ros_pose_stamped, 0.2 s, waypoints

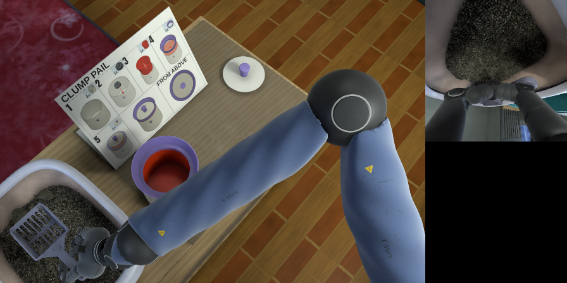R 774 148 149, 46 44 -77, -69 72 0, 0, tips 0 -4 166, 15 -26 117, -15 31 178. Base. Camera 444 -28 1173, 30 -26 -92, -65 -76 0
pose: {position: {x: 0.7738, y: 0.1484, z: 0.1492}, orientation: {x: -0.353, y: 0.871, z: 0.127, w: 0.317}}
gripper: {position: 0.0000}
thumb: {thumb_x: 0.0000, thumb_y: -0.0041, thumb_z: 0.1656}
index: {index_x: 0.0152, index_y: -0.0261, index_z: 0.1171}
middle: {middle_x: -0.0152, middle_y: 0.0311, middle_z: 0.1781}
base: {forward: 0.0000, left: 0.0000, turn_left: 0.000}

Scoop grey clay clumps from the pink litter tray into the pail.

pose: {position: {x: 0.7744, y: 0.1493, z: 0.1479}, orientation: {x: -0.353, y: 0.872, z: 0.126, w: 0.315}}
thumb: {thumb_x: 0.0000, thumb_y: 0.0028, thumb_z: 0.1620}
index: {index_x: 0.0152, index_y: -0.0260, index_z: 0.1168}
middle: {middle_x: -0.0152, middle_y: 0.0142, middle_z: 0.1729}
base: {forward: 0.0001, left: 0.0001, turn_left: 0.000}
